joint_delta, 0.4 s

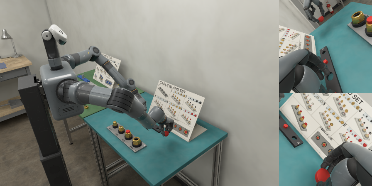R joints 75 80 -117 108 22 -12 74, 553 -263 108, 0 0 -100, 89 45 0, 28, tips 17 24 123, 25 69 125, 6 68 125, -13 42 57. L joints 82 53 -122 89 -13 14 92, 539 79 80, 0 0 -100, -34 94 0, 33, tips 16 -22 124, 26 -71 124, 6 -71 124, -13 -41 66. Torso joints 805. Base. Camera -4 -1247 959, 34 82 -45, 90 -43 -9

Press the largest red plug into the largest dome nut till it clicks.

R513554459628420517443485t502515497i499493499m500493498r500499500 L480499512462509522485501t500500500i500500500m500500500r500500500 T499 B500500500
